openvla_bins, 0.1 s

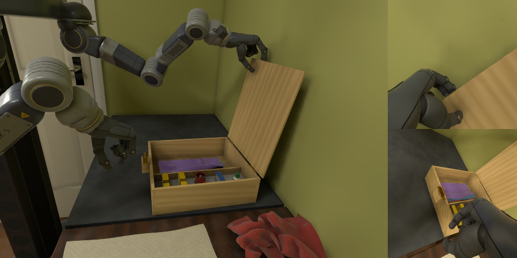R -188 80 527, -5 92 40, 57 -30 77, 10, tips 15 29 124, 15 65 125, 7 43 74, -10 41 66, -22 39 60. L 210 -214 740, 49 74 46, -85 53 4, 24, tips 15 -27 124, 24 -66 125, 6 -66 125, -10 -40 66, -21 -39 59. Base. Camera 469, 5 -91 -40

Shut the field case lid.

128 128 128 128 128 128 28 128 128 128 128 128 128 128 128 128 128 128 128 128 128 128 128 129 128 128 128 128 64 128 128 128 128 128 128 128 128 128 128 128 128 128 128 128 128 128 128
